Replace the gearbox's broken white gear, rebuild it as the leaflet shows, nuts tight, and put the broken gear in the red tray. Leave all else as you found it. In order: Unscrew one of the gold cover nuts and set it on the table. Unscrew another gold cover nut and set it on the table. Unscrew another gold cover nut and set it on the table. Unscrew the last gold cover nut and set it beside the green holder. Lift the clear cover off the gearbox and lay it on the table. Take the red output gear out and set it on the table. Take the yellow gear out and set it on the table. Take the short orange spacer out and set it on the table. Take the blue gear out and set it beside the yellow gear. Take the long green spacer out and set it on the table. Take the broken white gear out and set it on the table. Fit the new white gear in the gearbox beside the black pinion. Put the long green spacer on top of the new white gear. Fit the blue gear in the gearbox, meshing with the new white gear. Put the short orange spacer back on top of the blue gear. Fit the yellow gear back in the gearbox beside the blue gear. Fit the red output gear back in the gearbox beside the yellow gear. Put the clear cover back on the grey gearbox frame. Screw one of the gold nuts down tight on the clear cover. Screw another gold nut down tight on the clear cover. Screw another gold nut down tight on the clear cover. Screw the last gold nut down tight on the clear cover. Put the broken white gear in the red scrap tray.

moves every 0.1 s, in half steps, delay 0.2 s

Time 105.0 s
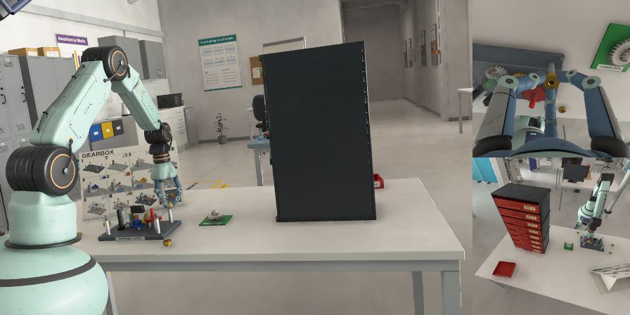C509 R427595628500600500589500454020t500482644i516509645m484508645e409473566

R501498502500404500500
R501498502500404500500
R501498502498406501500
R501498502498404501500
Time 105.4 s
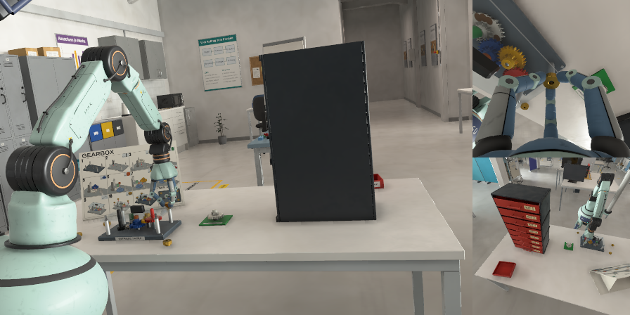C509 R427595628500600500597500526020t500482645i515509645m484508645e409473566

R501498502501404502500
R501498502501406502500
R499498503500406500500
R499498503500426500500i476485484m528489483
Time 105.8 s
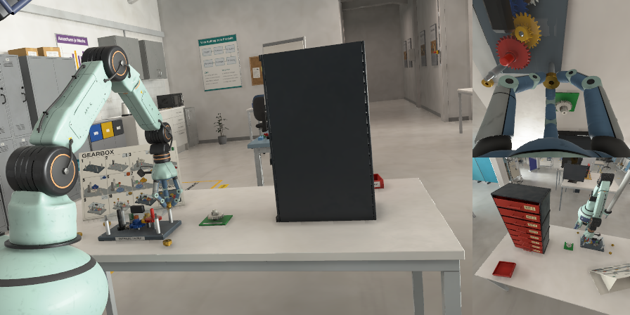C509 R427595628500600500555500584020t500482645i516509645m484508645e409474566

R499498503500464500500
hold
hold
Rt500514493i481489488m521491488
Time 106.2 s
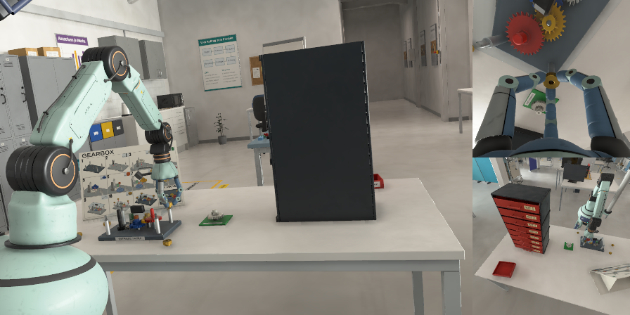C509 R427595628500600500523500597020t500482645i516508645m484508645e409474566

Rt500505498i493496497m508497497
Rt500499500i501500500m499500500
Rt500497500i503502500m498502500
Rt500496500i504502500m497502500
hold
R500500500
Rt500499500i501502500m497502500
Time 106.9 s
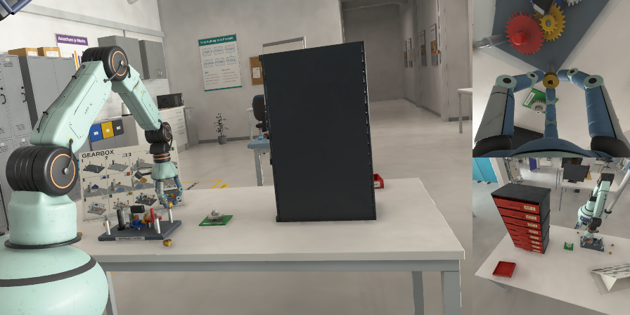C509 R427594628500600500523500597027t500478645i519510645m481509646e409474566

R500500500500508500500t500498501i502502501m497503500
R500500500500548500500t500497501i502502501
R500500500500588500500i502502501m498502501
R500500500500606500500
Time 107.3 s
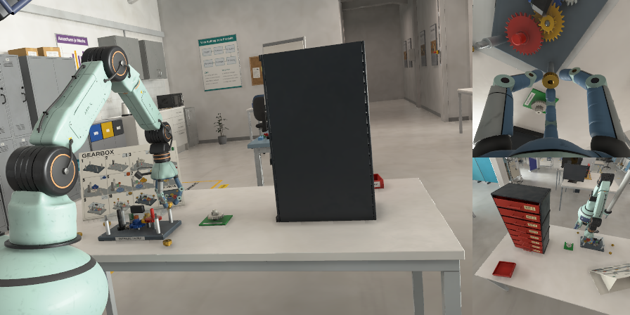C509 R427594629500600500530500595034t500475646i522512646m478512646e409474566

R500500500500608500500
R500500500502608499500
R500500500502610499500
R500500500500608500500
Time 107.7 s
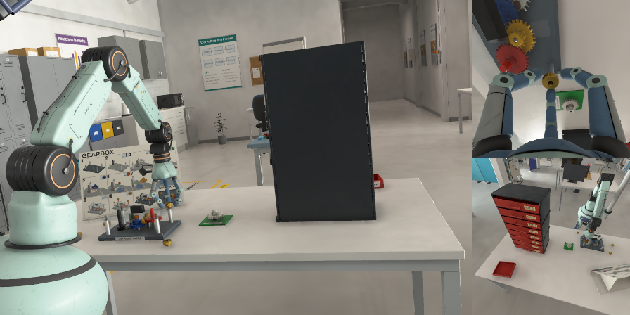C509 R427594629500600500590500545037t500474646i523513646m477513647e409473566

R502500499500608500500
R500500500500608500500
R499500498500610500500
R499500498500610500500
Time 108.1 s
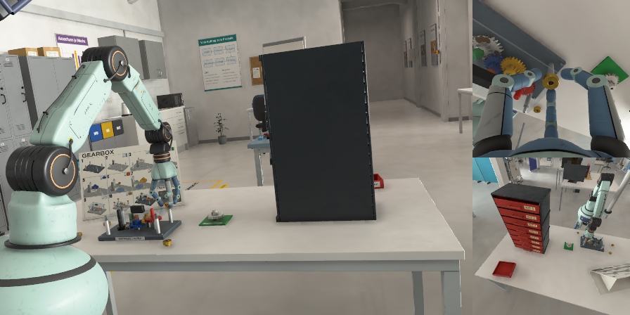C509 R427594629500600501593500464037t500474646i523513646m477513647e409473566

R500500500500608500500
R500500500500610500500
R500500500500602500500
R500500500500564500500
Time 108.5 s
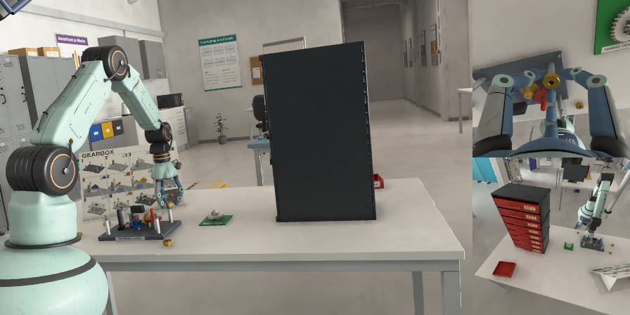C509 R427594628500600501545501411037t500474646i523513646m477513647e409473566

hold
hold
hold
Rt500504500i496498500m505497499
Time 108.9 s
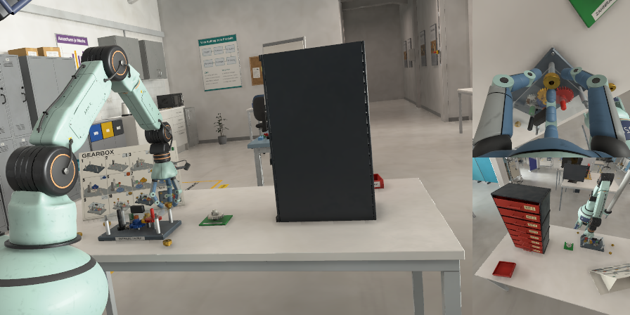C509 R427594628500600501497501400037t500474646i523513646m477513647e409473566

hold
Rt500504500i496498500m505497500
Rt500504500i496498500m504498500
Rt500501500i499499500m501500500
Rt500503499i495497498m505497498
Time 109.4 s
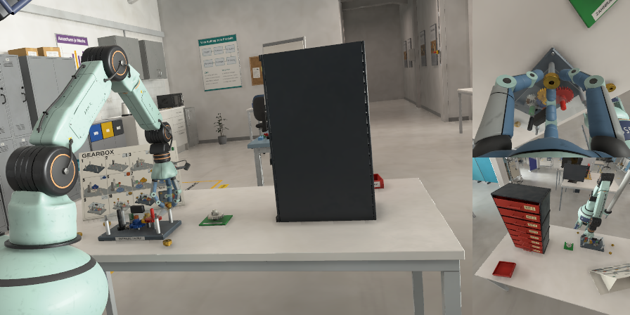C509 R427594628500600501498501400029t500477646i520511646m481511646e409473566

Rt500508496i489493494m511493494
Rt500513494i482490490m518490490
hold
Rt500510495
